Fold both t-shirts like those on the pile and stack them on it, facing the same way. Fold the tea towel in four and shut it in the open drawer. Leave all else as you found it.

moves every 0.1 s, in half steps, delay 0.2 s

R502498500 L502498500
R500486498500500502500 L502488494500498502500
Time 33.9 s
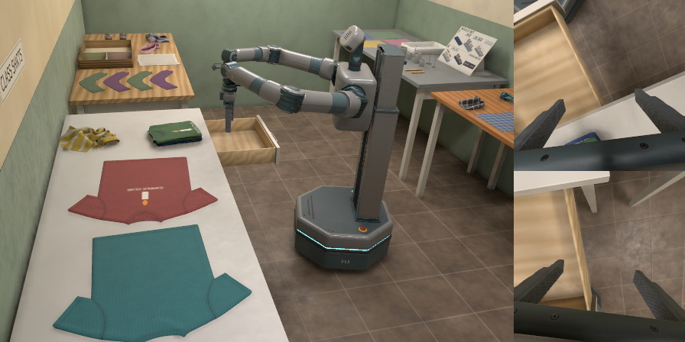C529 R469748892500600500504500600128e531691950 L477730772500600500496500400128e542674719

R500468496500500504500 L503472484500496504500
R498448494500498506500 L504456472500494506500
R499434490500498506500 L506444462498494506500
R497424488500498508500 L505436456498492508500
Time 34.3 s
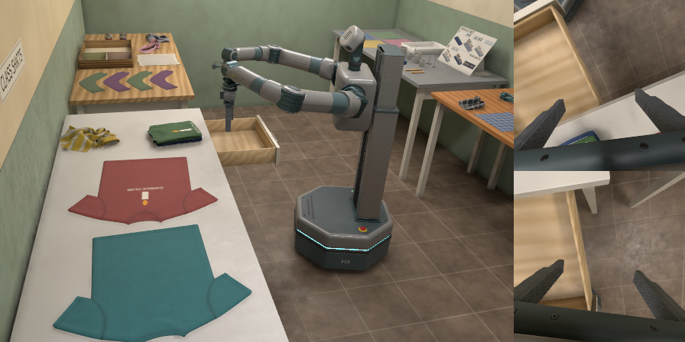C529 R469745892499600500504500600128e531690950 L477728771499600500498500400128e543673718

R495416486500498508500 L505430452498490508500
R495408486499498510500 L505422448497488510500
R495400484499498510500e501444478 L505416444497488510500e529468484
R495394484499498512500 L505410440497488512500e531464486
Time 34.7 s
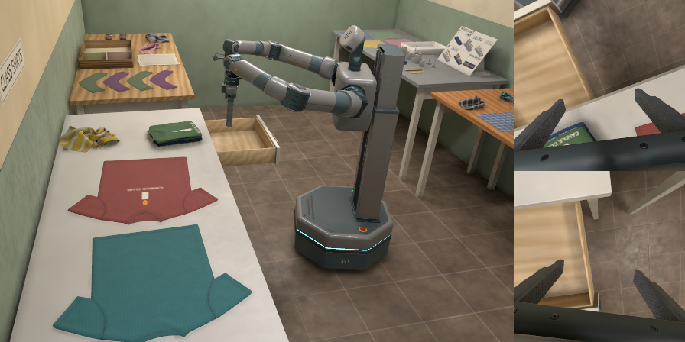C529 R468733890495600500502500600128e532685948 L477718763495600499503499400128e547670715

R493386482501498512500 L506406436497488512500
R493382482501498512500 L506402432497486512500
R493380482501496512500e508430464 L506398432497486512500
R493378482499496514500e516416465 L506396430497486512500e528460496
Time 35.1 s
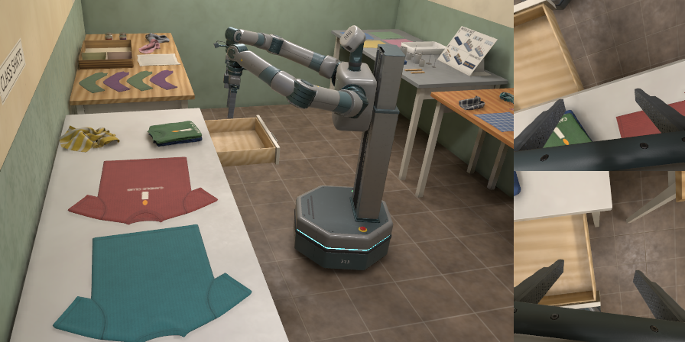C529 R467715887488599500501500600128e532675945 L478703753488599497510498400128e553664711

R493376482499496514500e520414463 L506396430497486514500e536448498
R493374482499498514500e519420457 L506394428497486514500e534446502
R493374482499498514500 L508394428497486514500e536440506
R493376482499498514500 L506396430497486512500e531442512
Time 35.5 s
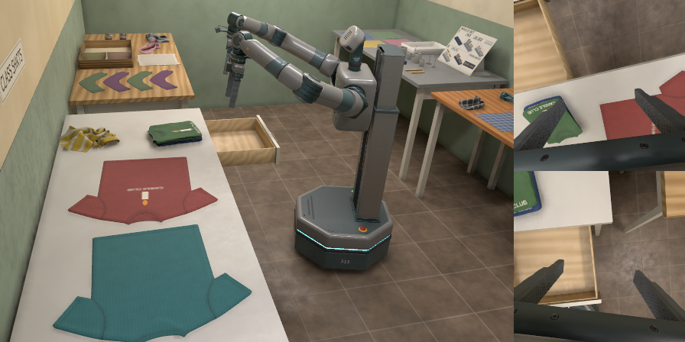C529 R465695883481598500499500600128e535662940 L478686741482598495518498402128e558658710

R493380482499498514500 L506398432495486512500e525448515
R493384482501498512500 L506400434495486512500e519456519
R495388484501498512500 L508404436495486514500
R495394484501498512500 L505410440497486512500
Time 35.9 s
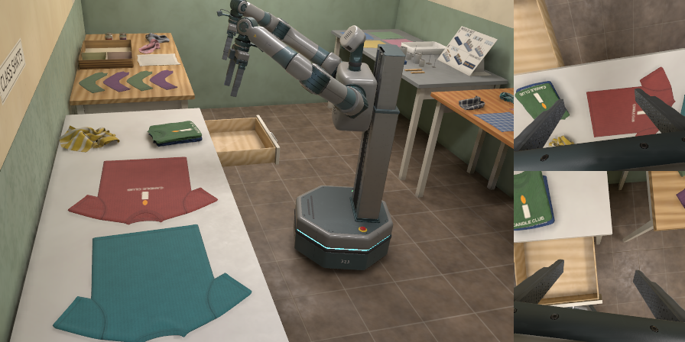C529 R464675880474596499498501600128e538650932 L479669729475597492526499403128e565648711

R497398486499498512500 L507416442497488512500
R495406486499498512500 L505420450497490510500
R497414490499498510500 L505428454495490510500
R497424490500498508500 L504434458498490508500
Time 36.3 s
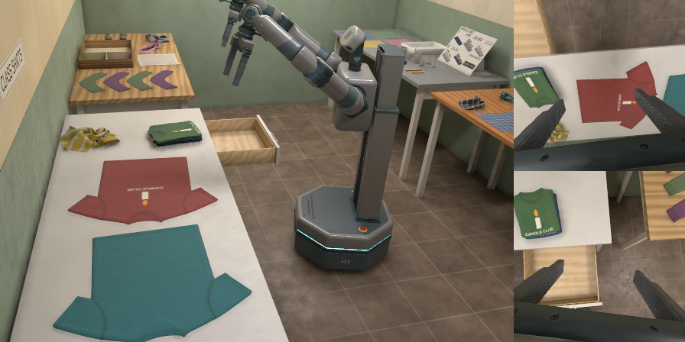C529 R462657877468595499497500600128e541641922 L480655719470595489533500406128e567642713

R498432492500498508500 L506442462498492508500
R498450494 L506456472498494506500
R500470498
hold
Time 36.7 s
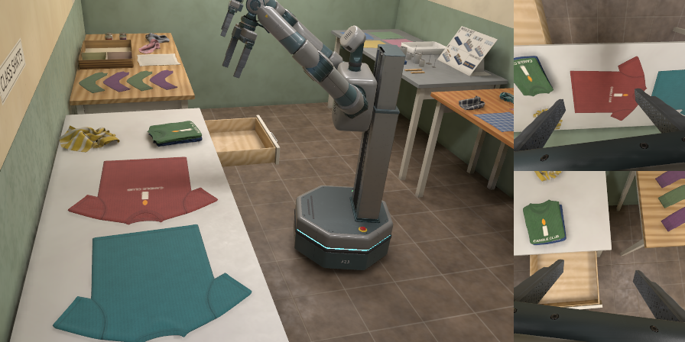C529 R461645875464593498495501600128e544634911 L480645711466593487538501407128e567637718

R502496502
L502496502
hold
hold
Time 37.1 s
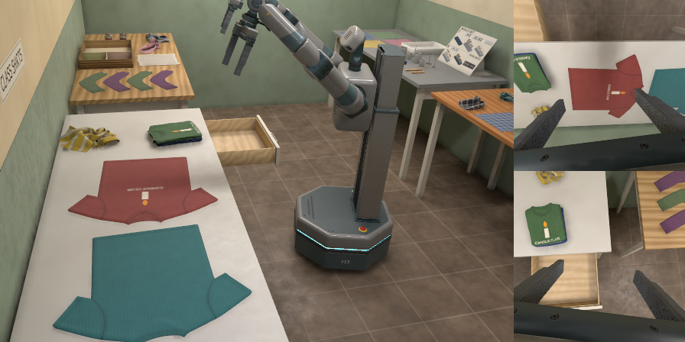C529 R461642874463593498495500600128e545633907 L480643710465593486538500408128e567636719

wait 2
R506498504 L504496504
R506498506
hold
L504496504
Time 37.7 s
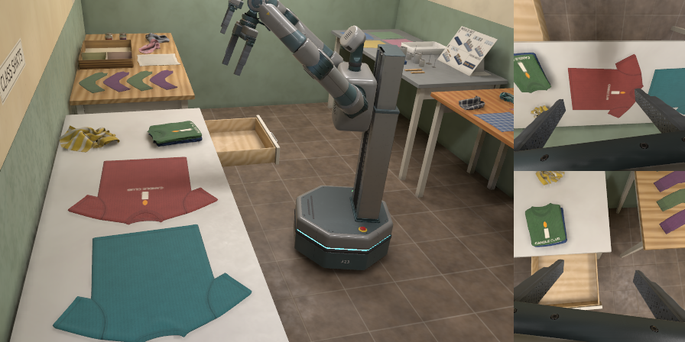C529 R461642874463593498495500600128e545632907 L480642710465593486538500408128e567636719

hold
hold
B500502500
B501506502
B502513504
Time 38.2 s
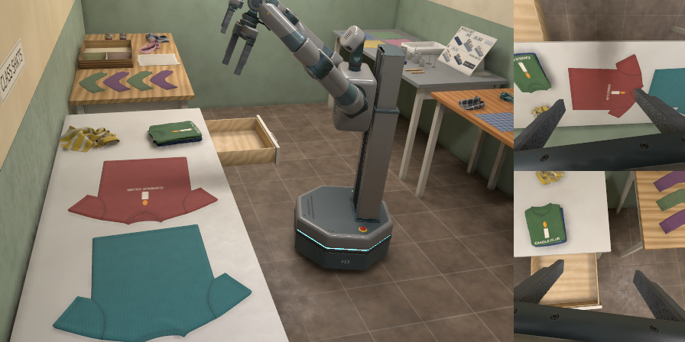C529 R461642875463593498495500600128e545632908 L480642710465593486538500408128e567636719

B503521506
B503529508
B504536510
B505542511
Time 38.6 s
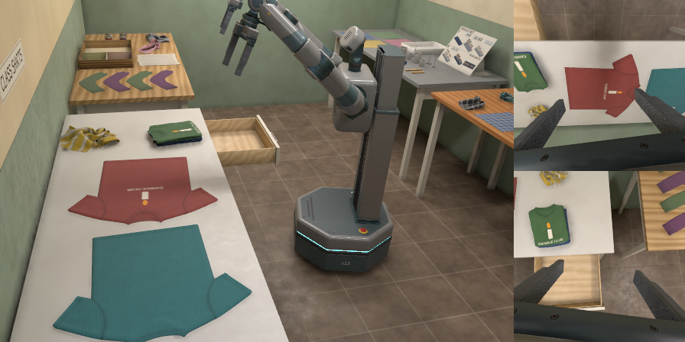C529 R460642869463593497494501600128e544632902 L481642704465593485539500408128e568636713

B506547513
B506552515
B507557516
B507561517
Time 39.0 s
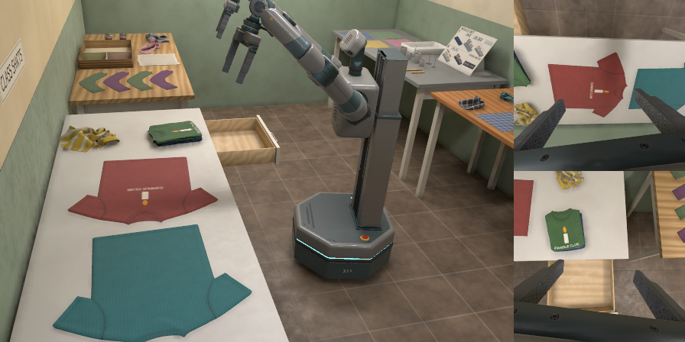C529 R457642844463593496491501600128e539632881 L483642681466593484543500410128e570636693

B507565518
B508568519
B508569520
B508570520
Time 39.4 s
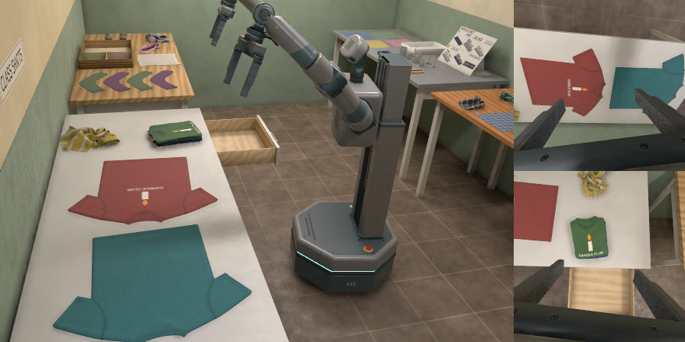C529 R453642813463593494486500599128e533632849 L487642651467593483547500411128e574636663

B508571520
R506498504 B508571520
B508570520
B508568519
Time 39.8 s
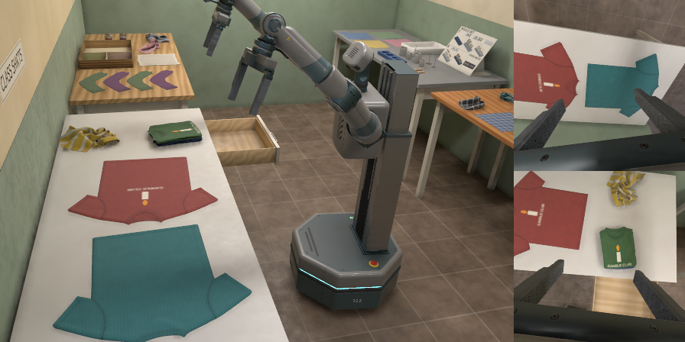C529 R451642766464593492480500598128e529632812 L495642607468593481552500415128e580636629

B508566518
B507563518
B507558517
B506553515
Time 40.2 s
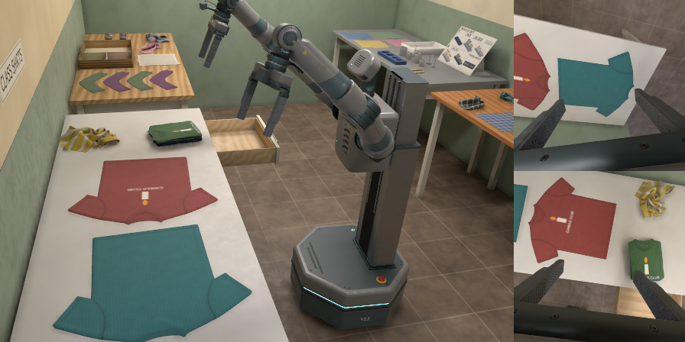C529 R452642725464593490474500597128e527632776 L505642569469593479557500418128e589636596

B506548513
B505543512
B505537511
B504531509
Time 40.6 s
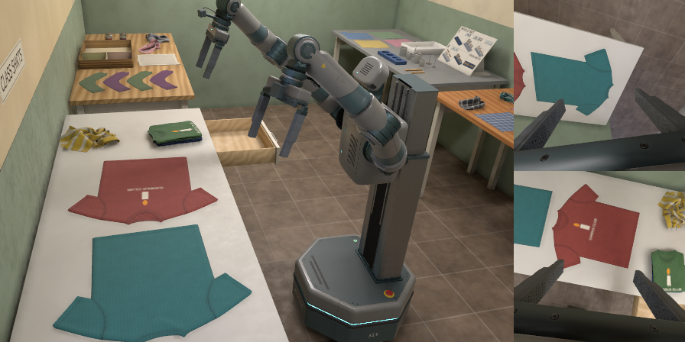C529 R454642693465593489470500595128e526632747 L515642539470593477561500421128e597636570

B503523506
B502516504
B501509503
hold
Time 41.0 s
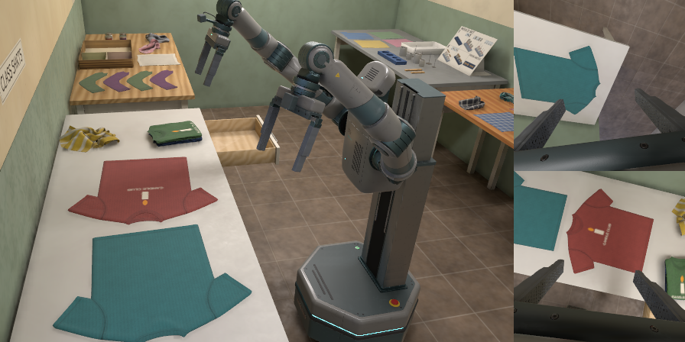C529 R456642674465593488467500594128e527632731 L521642521471593477563500422128e602636555

hold
hold
hold
hold
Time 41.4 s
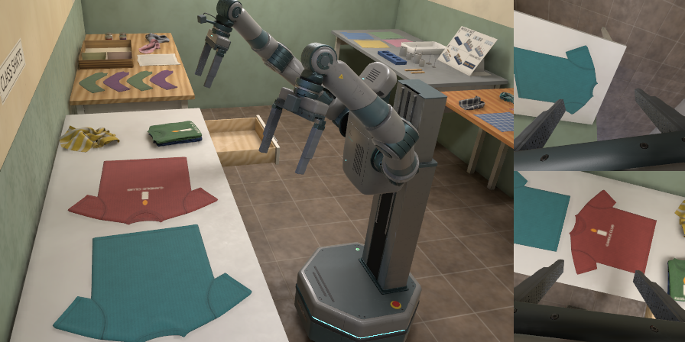C529 R456642671465593487467500594128e527632728 L522642519471593476563500423128e603636553

hold
hold
hold
hold
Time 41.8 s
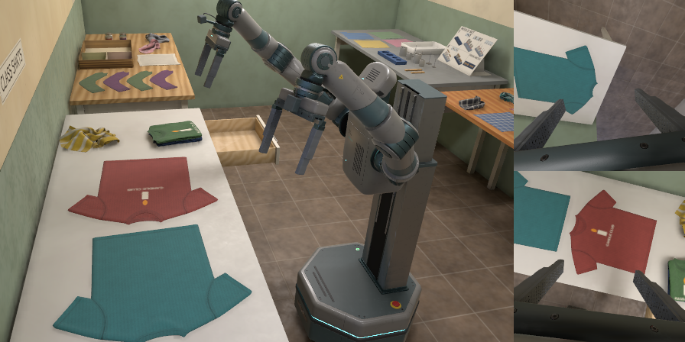C529 R456642671465593487466500594128e527632727 L522642519471593476564500423128e603636553

B502503500
L502498502 B507508500
B512515500
B517522500
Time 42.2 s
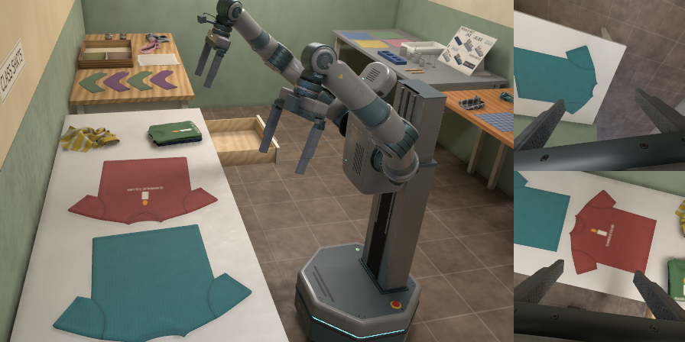C529 R456642671465593487466500594128e527632727 L522642519471593476563500423128e603636552

R500502496 B522528500
B527533500
B530538501
B534542501
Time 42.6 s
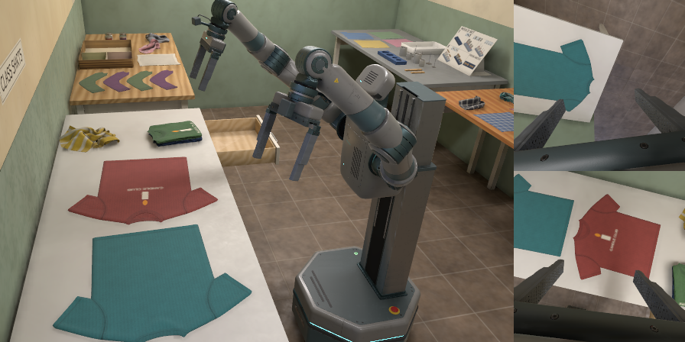C529 R452642661465593487466501594128e522633716 L517642509471593476564500423128e598636542

B537546500
B540550500
B541553500
B543554501
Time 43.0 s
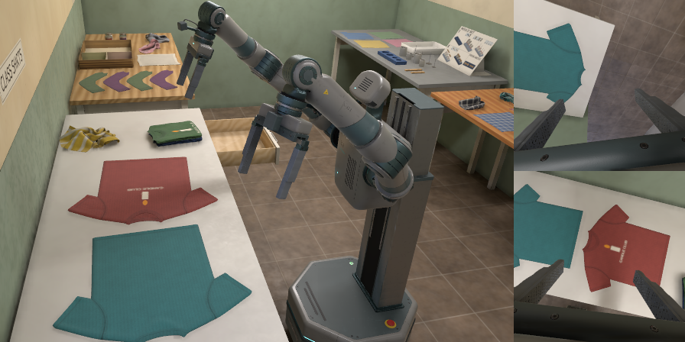C529 R442642639465593487466500594128e513633695 L508642487471593476564500423128e589636521

B544555501
B544555500
B544555500
B543554500
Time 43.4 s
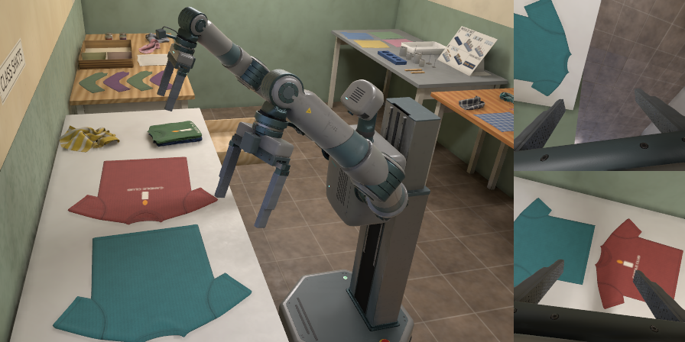C529 R432642615465593487466500594128e501632668 L498642463471593476564500423128e577636493

B541552501
B539549500
B537545500
B533541500
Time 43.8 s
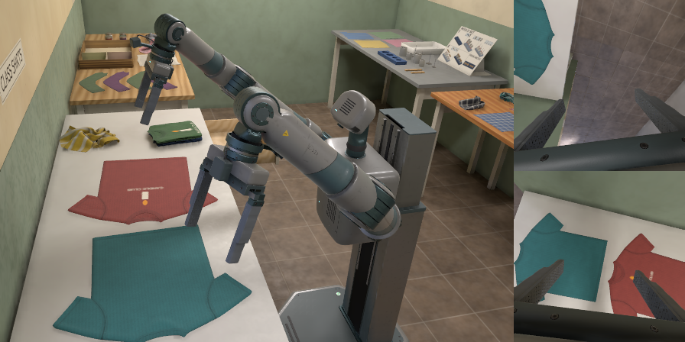C529 R418642584465593487466500594128e489632640 L484642432471593476564500423128e565636466

B529537501
B525532500
B521526500
B516520500
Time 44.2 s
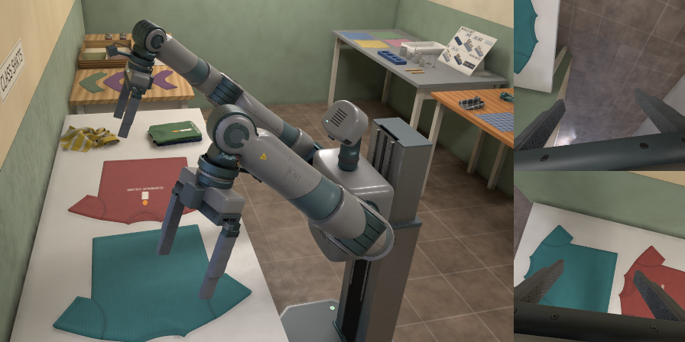C529 R408642562465593487466500594128e479632619 L475642410471593476564500423128e556636445

B511514500
B506507500
hold
hold
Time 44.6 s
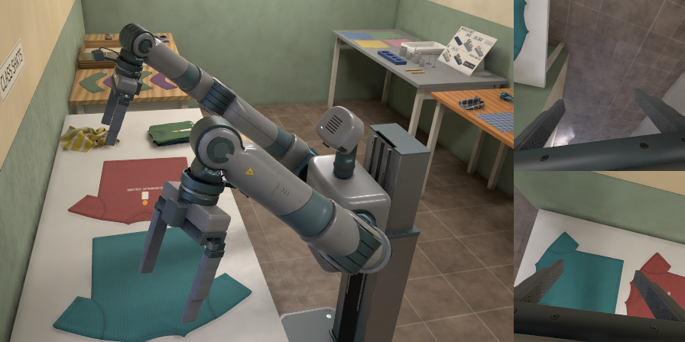C529 R404642551465593487466500594128e474632609 L470642399471593476564500423128e551636434

hold
hold
hold
hold
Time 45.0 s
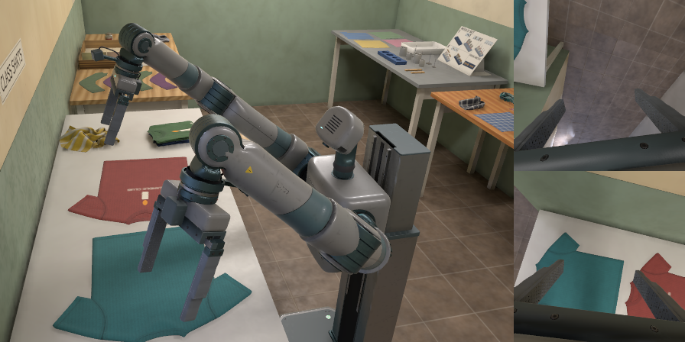C529 R404642551465593487466501594128e474632608 L470642400471593476564500423128e551636433

hold
hold
hold
hold
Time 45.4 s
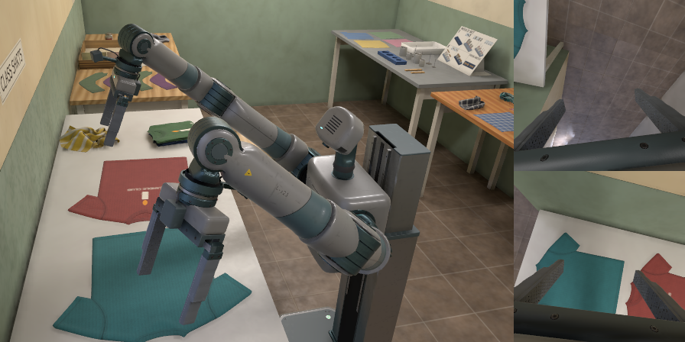C529 R404642551465593487466500594128e474632607 L470642399471593476564500423128e551636433

hold
R502496504 L502494502
R504486504e500488492 L502484504e494488502
R504470504e498472494 L502468504e494472502
R504452504e501456490 L504450504e494454504
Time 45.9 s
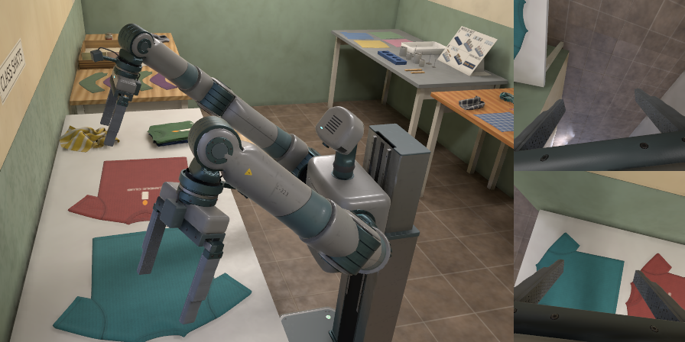C529 R404642551465593487466500594128e474632607 L470642399471593476564500423128e551636433

R504436504e507446476 L504436504e487444509
R502434504e509444475 L504432504e487442511
R502438502e505446480 L502438504e488444507
R502446504e498448492 L500444502e492446504
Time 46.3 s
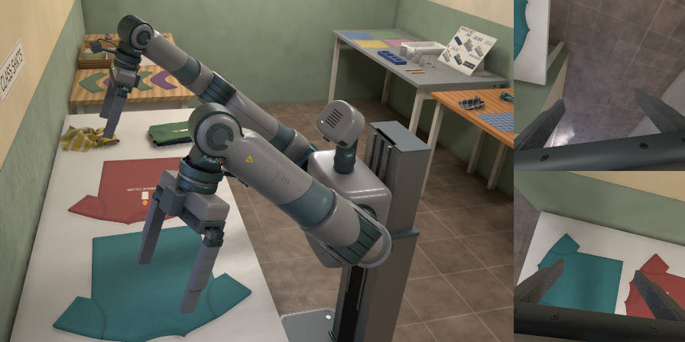C529 R404635551465593487466500594128e475626607 L470635399471593476564500423128e550629434

R502446502e498448492 L500444504e492446504
R502446504e500448492 L502442504e494446504
R504446504e498450494 L504444504e494448502
R504446504e498450494 L504444504e494448502
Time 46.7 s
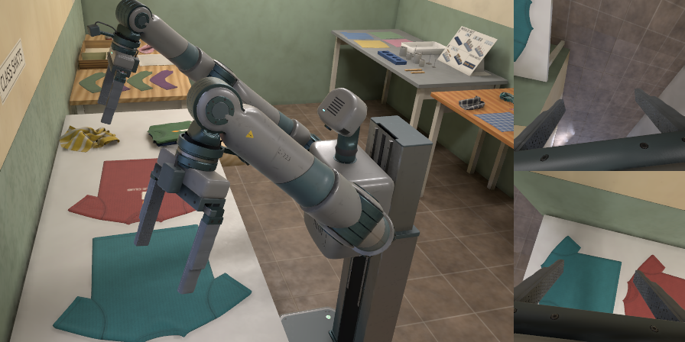C529 R404625551465593487466500594128e475617605 L470626399471593476564500423128e550620434

R504448504e498450494 L502446502e494448500
R502452504e494452502 L502450504e496452496
R502464504e489462511 L502464504e500462492
hold
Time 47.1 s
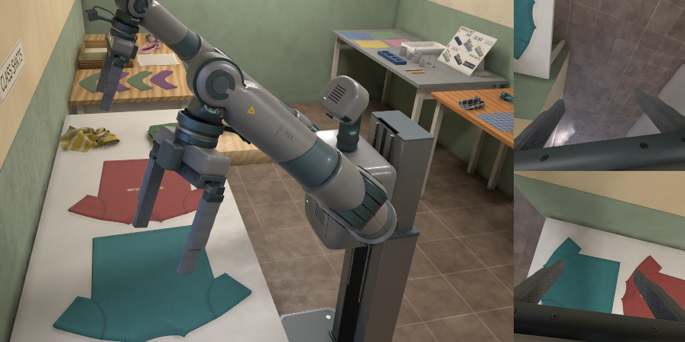C529 R404616551465593487466500594128e475608605 L470617399471593476564500423128e550611434

hold
R504498502 L502496502
R504498502
hold
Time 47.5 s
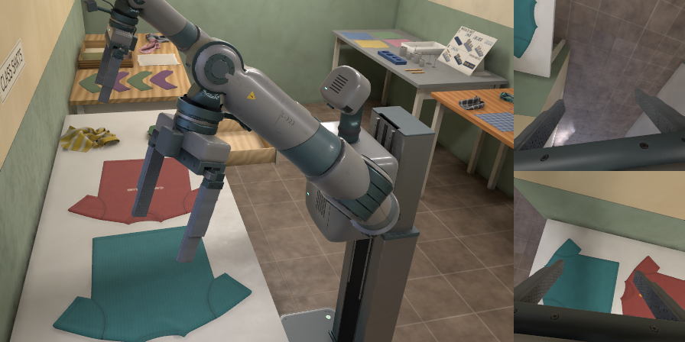C529 R403612551465593487466500594128e474603608 L470612399471593476564500423128e551606433

hold
R509510511500496500497 L507508518500506500497
R515526515502490498494 L508522533498512498494e521514481
R519540521504486498500 L511536545498518496500e534516474
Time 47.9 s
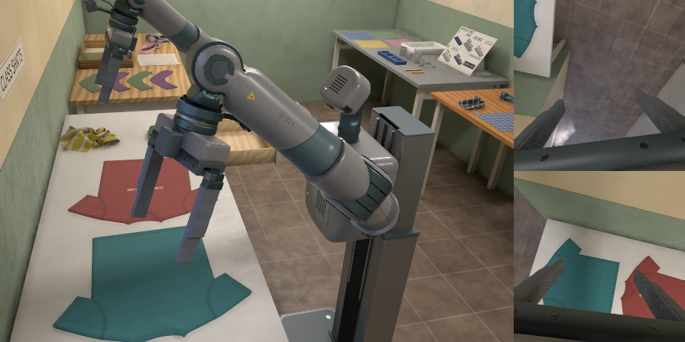C529 R404612551465593487466500594128e474603608 L470612399471593476564500423128e551606433

R521546523504484498496 L511542553498522494496e537514476
R523550525504482498500e472526567 L513548557498524494500e536518472
R525552525504482496496e478522567 L513552559498526494496e532526472
R526558528504480496500e480524567 L514558563500528494500e526532469
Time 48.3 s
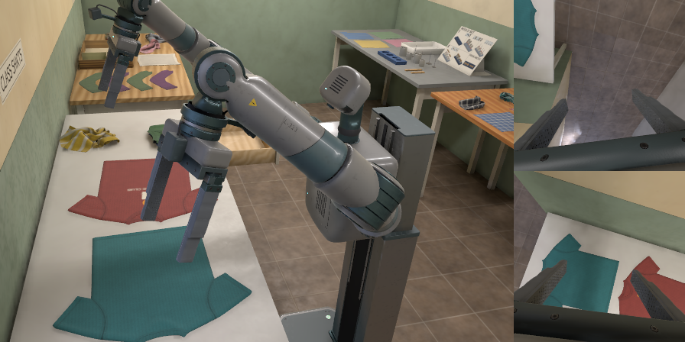C529 R405617553466593487461499592118e470606617 L471617404471593477558498419118e556608429

R528562530504478494495e478532565 L516562567500530494495e524534471
R528568532504476496500e476538565 L516566573500532492500
R530570532506474494495 L518568577498534492495
R532572534506474496500 L517572581498536492500
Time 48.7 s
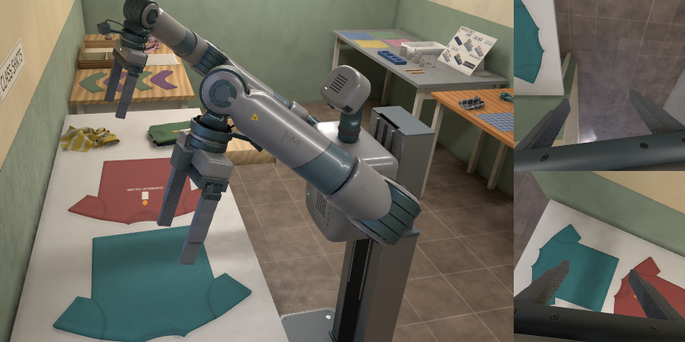C529 R410627557469594486450497587109e466610629 L473627414471594481544495410109e562613424

R534574534506474494494 L519574583498538492494
R536578536506472494500 L521578585498538492500
R536582538508472494494 L521580589499540490494
R538584540508470494500 L521582591499540490500e501526486
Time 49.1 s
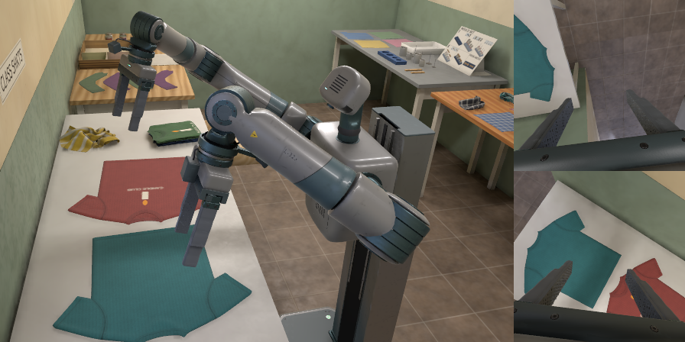C529 R414639562473595485438495578098e463617640 L475639427471595485524492403098e566619420

R538586540508470496494 L521584593499542490494e499524488
R538588540506470494500 L523586595499542490500e495522490
R540588540506468494494 L525588596499542490494e486522491
R540590542508468494500 L525588596499544490500e480520495
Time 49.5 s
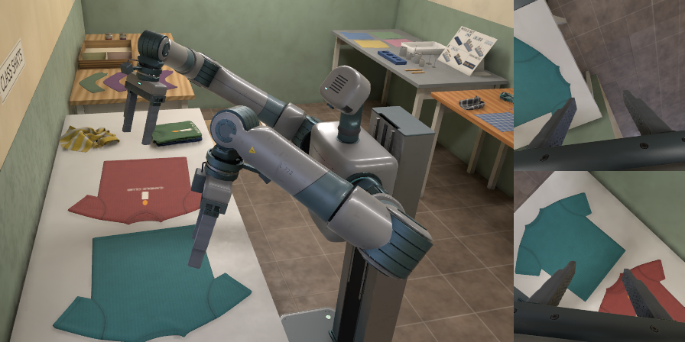C529 R420654568478596485425493566086e460626650 L478653441474596490501490401086e567624417

R540590542508468494494 L522590597499544490494
R540592542508468494500e497552546 L524590598499544490500
R540590542508468494494e501550548 L524590598499544490494
R540590542508468494500 L525590596499544490500
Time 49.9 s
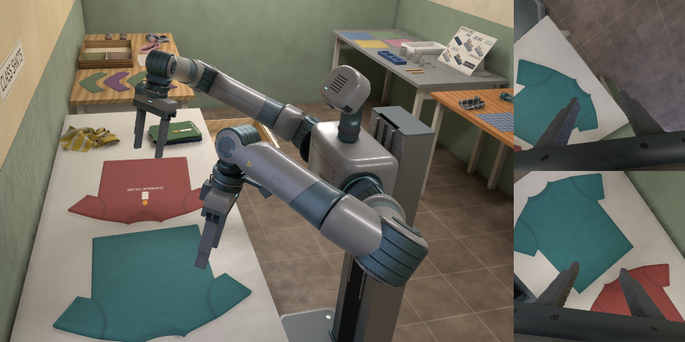C529 R426669574483598486414492551074e459635660 L482669457477597494476489404074e565627415

R540590540508468494494 L525590596499544490494
R538588540508468494500 L523588593499542490500
R538588540508470496494 L523588591499542490494e437506518
R536586540508470496500 L523586591499542490500
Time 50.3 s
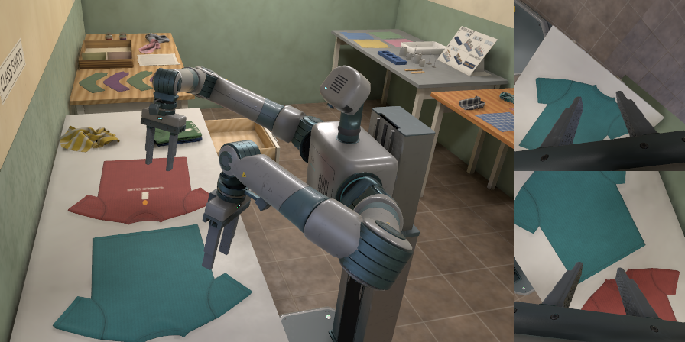C529 R433684581488599488406493534062e459643668 L485684473482598498452489413062e558630416

R536584538506470496495 L523584589498540492495
R536582538506470494500 L523580585498540492500
R536578536506472494495 L521578581498538492495
R534576536508474496500e508536527 L521576579498538492500
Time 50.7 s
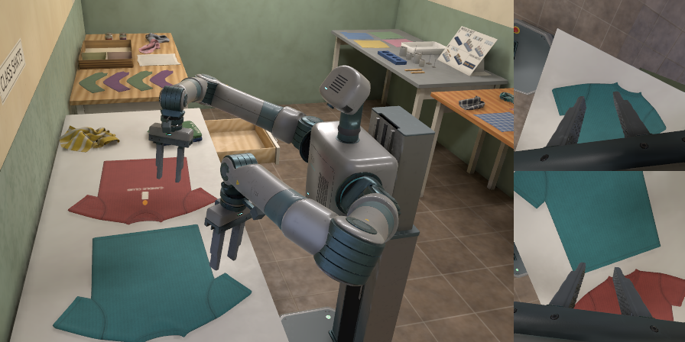C529 R438697587491599491402493519051e460652675 L488697486487599500434491425051e547630419

R532572532508474496496 L520572577498536492496
R530568532506476496500 L520568573498534492500
R528566530506476496496 L518566569498532494496e421518546
R526562530506478496500 L518562565498530494500e425520546
